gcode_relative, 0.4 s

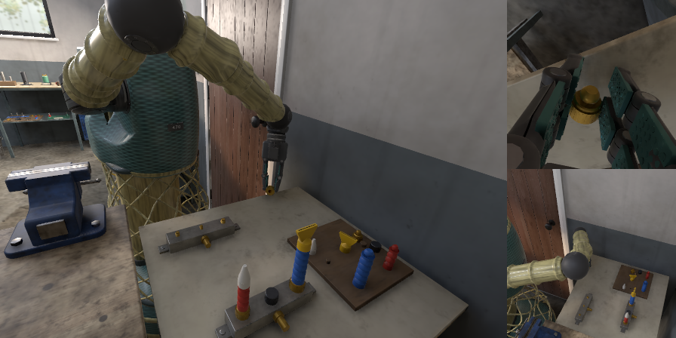R 537 165 45, 16 -21 -97, 82 57 1, 27. Base. Camera 1009 -400 434, -64 64 -41, 69 72 5

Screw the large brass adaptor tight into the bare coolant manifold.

G91 G1 X28.6 Y7.2 Z8.9 A18.1 B-7.6 C-19.9 S0.2
